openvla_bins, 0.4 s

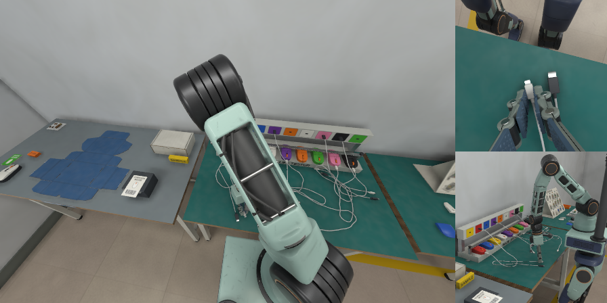R 77 283 726, 6 76 64, -94 26 -23, 11. Base. Camera 769, 0 -65 -76

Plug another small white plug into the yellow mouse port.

138 94 126 128 80 73 0 128 128 128
